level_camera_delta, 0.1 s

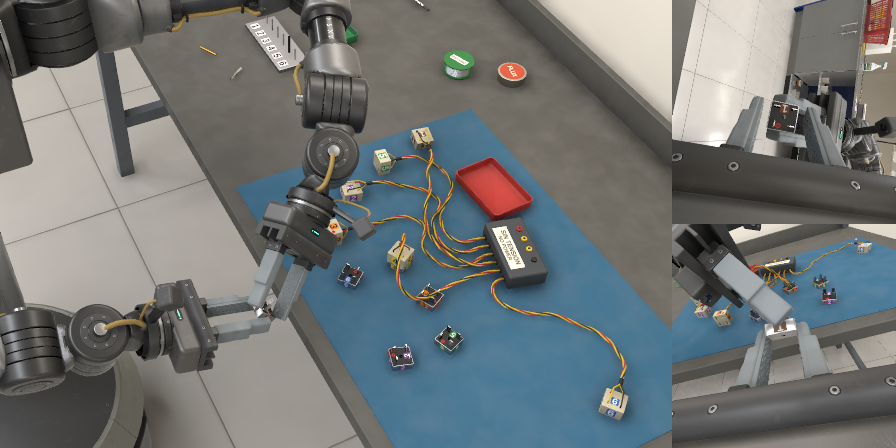R -67 982 717, 89 23 38, 39 0 -92, 28. L -48 970 725, -35 47 -81, -54 -81 -23, 43. Camera 1061, 3 75 67, 100 -4 0

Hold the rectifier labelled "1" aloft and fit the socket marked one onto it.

R500500500500500500472 L500500500500500500501
